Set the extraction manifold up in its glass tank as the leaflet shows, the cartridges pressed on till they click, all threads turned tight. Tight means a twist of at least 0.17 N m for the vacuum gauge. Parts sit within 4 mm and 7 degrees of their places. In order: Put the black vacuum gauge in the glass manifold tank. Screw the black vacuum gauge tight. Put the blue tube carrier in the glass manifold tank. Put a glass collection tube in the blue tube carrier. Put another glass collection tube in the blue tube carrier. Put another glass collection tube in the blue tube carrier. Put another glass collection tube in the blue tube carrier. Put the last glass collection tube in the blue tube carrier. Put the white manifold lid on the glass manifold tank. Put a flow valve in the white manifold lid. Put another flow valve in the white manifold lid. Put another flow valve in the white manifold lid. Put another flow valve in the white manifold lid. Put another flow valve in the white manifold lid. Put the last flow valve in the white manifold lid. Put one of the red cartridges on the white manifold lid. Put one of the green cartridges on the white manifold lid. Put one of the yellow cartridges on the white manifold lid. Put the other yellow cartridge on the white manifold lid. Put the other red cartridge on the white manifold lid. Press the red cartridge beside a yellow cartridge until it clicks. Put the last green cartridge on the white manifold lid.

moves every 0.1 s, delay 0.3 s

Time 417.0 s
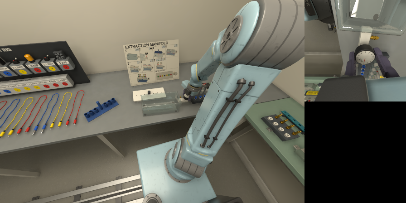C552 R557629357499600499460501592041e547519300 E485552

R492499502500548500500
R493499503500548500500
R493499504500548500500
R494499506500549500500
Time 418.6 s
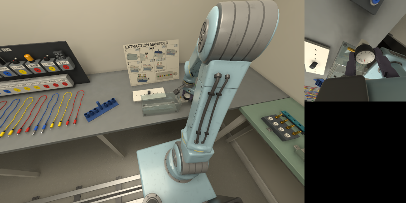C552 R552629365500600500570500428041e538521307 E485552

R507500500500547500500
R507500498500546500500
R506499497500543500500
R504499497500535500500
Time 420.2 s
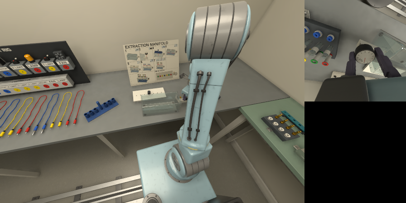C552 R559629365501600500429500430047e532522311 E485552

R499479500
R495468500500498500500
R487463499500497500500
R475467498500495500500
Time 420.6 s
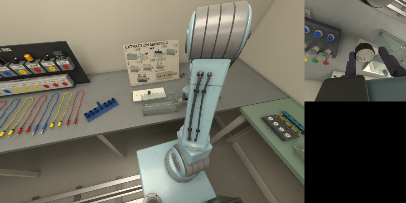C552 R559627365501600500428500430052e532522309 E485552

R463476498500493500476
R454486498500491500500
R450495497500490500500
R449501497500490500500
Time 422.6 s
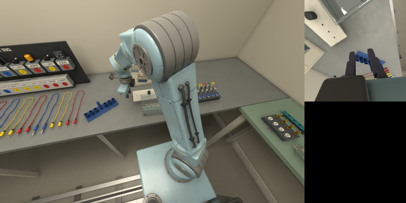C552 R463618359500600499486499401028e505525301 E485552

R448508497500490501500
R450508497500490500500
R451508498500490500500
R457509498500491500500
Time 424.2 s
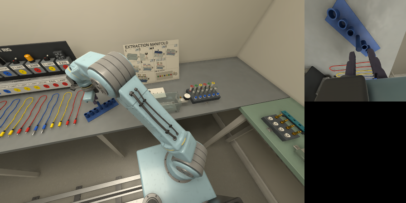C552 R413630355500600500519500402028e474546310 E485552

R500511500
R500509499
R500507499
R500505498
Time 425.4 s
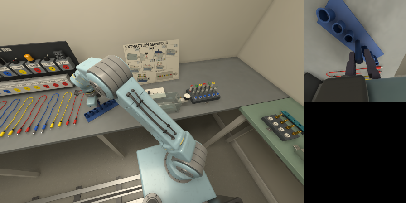C552 R413639354500600499519499402016e472549311 E485552

R500500500500500500494
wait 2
R501490500
R502477500
R506463500500501500500
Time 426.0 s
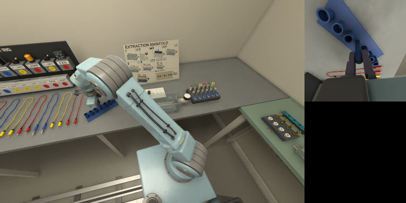C552 R413639355500600500519499402015e472549311 E485552

R512455500500502500500
R522455500500503500500
R532459501500505500500
R541469501500507500500
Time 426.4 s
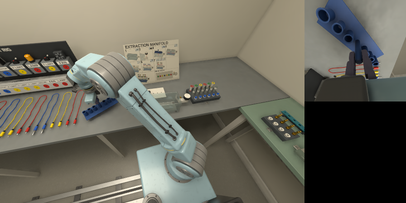C552 R415629355500600500518500402015e475545309 E485552

R546478501500508499500
R551485500500508499500
R553491500500508500500
R554495501500509500500
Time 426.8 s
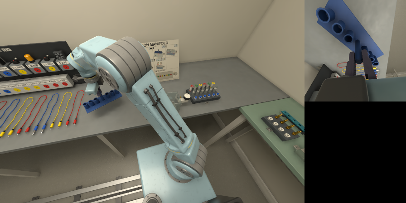C552 R427612355500600500511500401015e487534304 E485552

R554497501499509500500
R553498500499509500500
R554497501500509500500
R554497501500509499500
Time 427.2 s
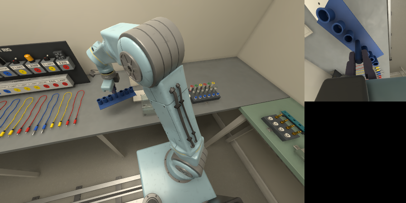C552 R450607356500600500499500400015e502525299 E485552

R553497501500508499500
R552497500500508500500
R552497500500509500500
R553498501500509500500
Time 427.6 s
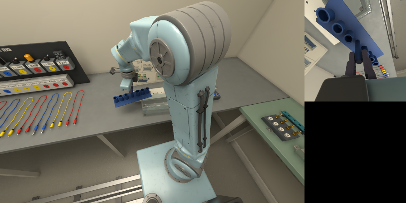C552 R474606356500600500485500401015e516520294 E485552

R552499501500508500500
R544501501500507500500
R536503501500506499500
R522506500499504499500
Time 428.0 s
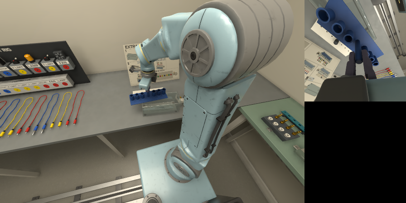C552 R498605357500600500472500404015e527517289 E485552

R510507500
R503505500500501500500
hold
hold
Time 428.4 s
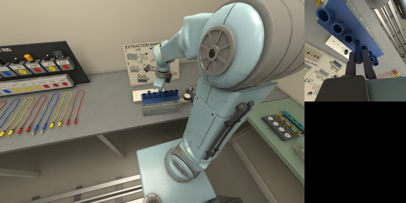C552 R513606357500600499464499407015e532516287 E485552

hold
R499502500
R499504500
R500507500
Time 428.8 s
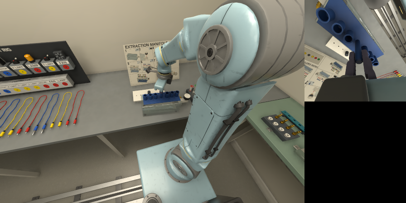C552 R514608357500600500463500407015e532516287 E485552

R500510500
R500514500
R500519500
R501530499501500500500
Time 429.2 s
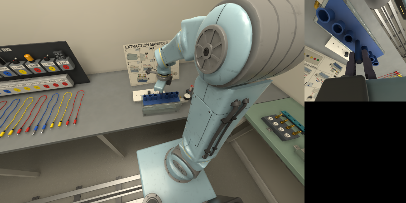C552 R514610357500600500463500407015e531517288 E485552

R501540497502500499492
R501540498503499498490
R502533502
R501523499
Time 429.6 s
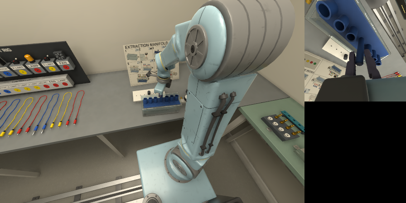C552 R514617357498600497463496407023e528517292 E485552

R500518500
R500514500500500500494
R500509500
R500505500
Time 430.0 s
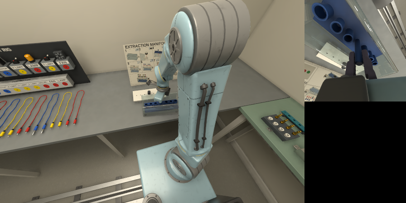C552 R514631357500600499464499407015e522520300 E485552

R500503500
R500502500
hold
hold
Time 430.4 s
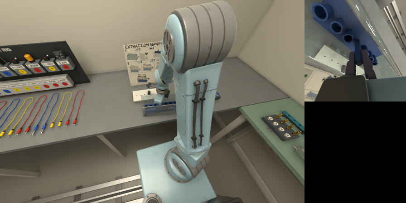C552 R514635357500600499464499407015e520521303 E485552

R500501500500500499513
hold
hold
hold
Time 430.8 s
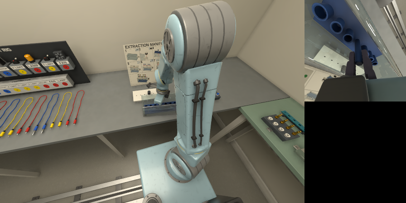C552 R514635357499600500464499407015e520521304 E485552

R501498500
R501489501
R501477501
R504465502500499500500
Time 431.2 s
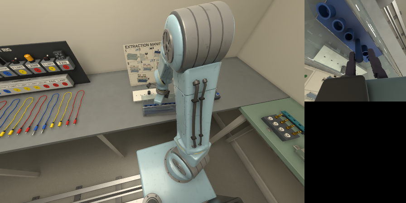C552 R514635357500600499464499407028e520521304 E485552

R509459504500498500496
R520463510500495500500
R532472515500491500500
R541486519500488500500
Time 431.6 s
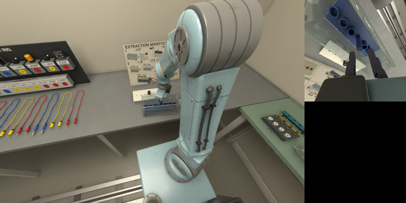C552 R515623358500600500465499406028e524519297 E485552

R546497521500487500500
R549506523500487499500
R549511523500486499500
R547513521500486500500
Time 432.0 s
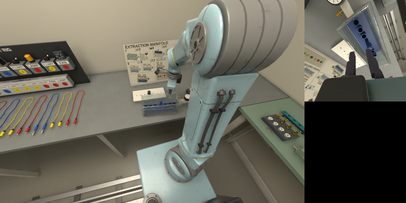C552 R530613365499600500479499402024e530518294 E485552

R548514522501487500500
R548514522501487499500
R546515521500487499500
R541516519500488500500
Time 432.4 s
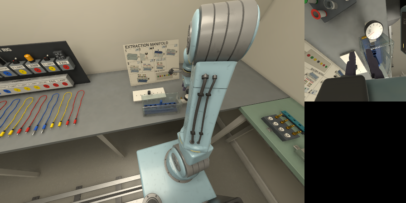C552 R552618374499600499500499400024e531521307 E485552

R532516515500491500500
R518513508501495499500
R507510503
R502505500500499500500
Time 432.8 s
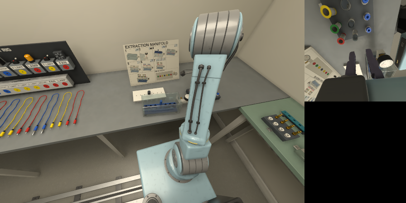C552 R571625383500600499518499402024e537527321 E485552

R500502500
hold
hold
R500502500
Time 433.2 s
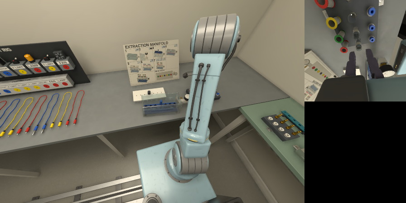C552 R574628384500600499521499402024e540530326 E485552

R499504500
R499507500
R500509500
R500512499
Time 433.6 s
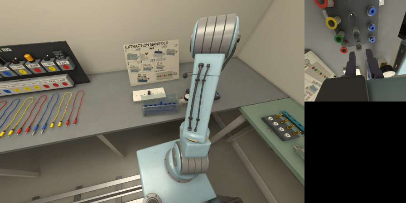C552 R574629384500600499521499402024e540530326 E485552

R500513500
R500512500
R500510500
R500507500
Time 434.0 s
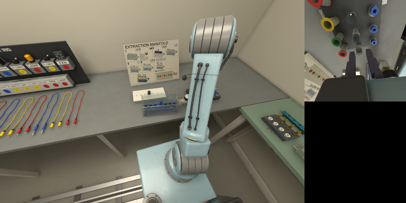C552 R574633384500600499521499402024e540531328 E485552

R500504500
hold
hold
hold
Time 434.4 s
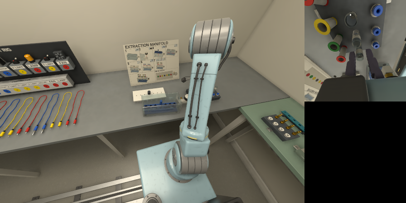C552 R574637384500600499521499402024e541533331 E485552

R500500499
R501500498500500500488
hold
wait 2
R500499500
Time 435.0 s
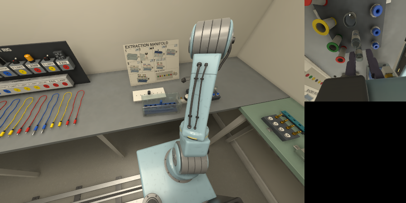C552 R574637384500600499521499402023e541533331 E485552

R500490500500500500496
R499479500
R497467498
R494458496
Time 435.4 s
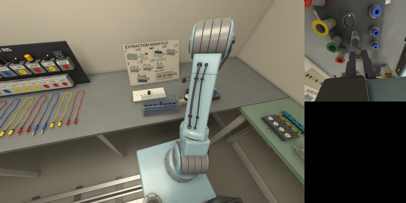C552 R574637384500600499521499402015e541533331 E485552

R485457490500501500500
R477460484
R468469479500501500500
R463476475500502500500
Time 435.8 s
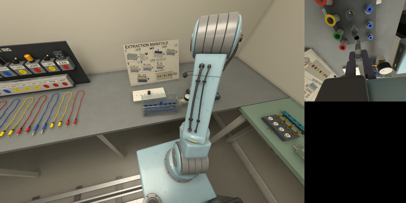C552 R573624383500600499521500402015e539528322 E485552

R460480473
R461484473499502500500
R462492475
R465502477500501500500
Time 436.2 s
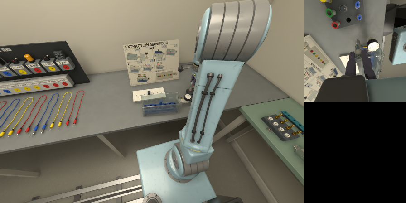C552 R559609374500600500519500402015e536520305 E485552

R472520482500501500500
R480535487
R490537494
R495533496
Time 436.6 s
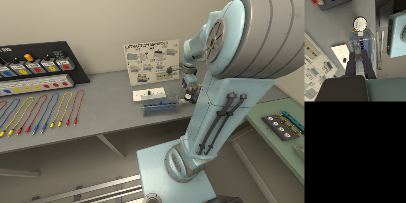C552 R543605363501600500516500401015e536517290 E485552

R499522499
R500514500
hold
R500502500500501500500
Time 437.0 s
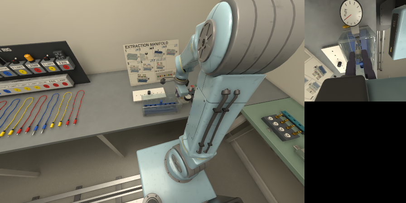C552 R537620359501600500516499401015e533518295 E485552

hold
hold
R500502500
R500504500500500501500
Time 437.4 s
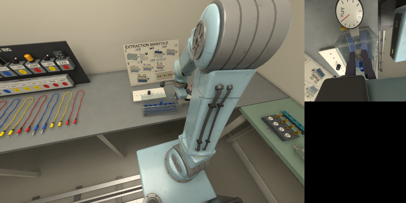C552 R537624359501600500515499401015e532518298 E485552

R500507500
R500508500
R499511500
R500513500
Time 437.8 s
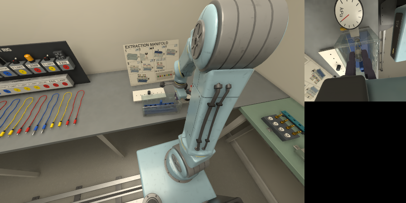C552 R537625359500600499515499401015e532519298 E485552

R500513500
R500512500
R500510500
R500507500
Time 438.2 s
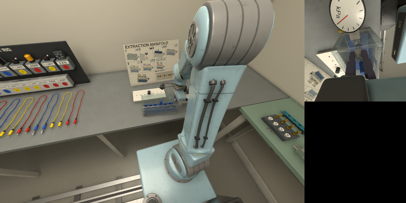C552 R537630359500600499515499401015e531520302 E485552

hold
hold
hold
R500500500500500500510
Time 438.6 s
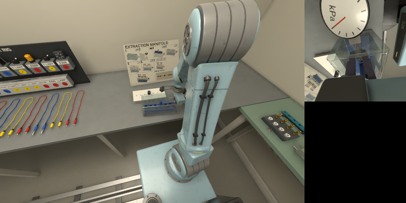C552 R537634359500600500515500401015e530521306 E485552

hold
hold
hold
R500494500
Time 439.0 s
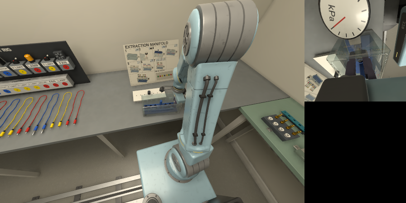C552 R537634359500600500515500401018e530521306 E485552

R500484501
R502470502
R505458504500499500500
R513458507
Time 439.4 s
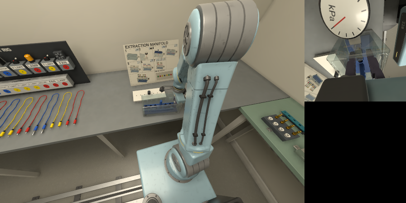C552 R537633359500600499515499401025e530521305 E485552

R523467513
R533483520500499500500
R540501525500498500500
R544513527
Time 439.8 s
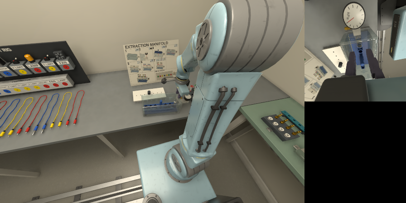C552 R540617361500600500516500401025e534518295 E485552

R545517526500499500500
R546518526500498499500
R545518527
R541521525501499500500
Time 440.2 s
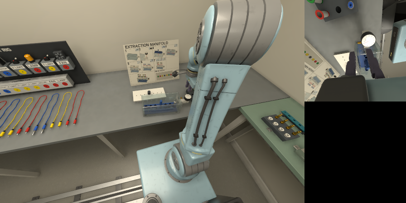C552 R556615371500600499518499402025e535520305 E485552

R536526521501499500500
R524529514
R510527507
R502521501
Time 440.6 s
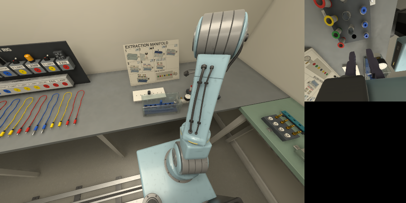C552 R576624382500600499520499402025e541528323 E485552

R500515499
R500509500
R499504500
hold
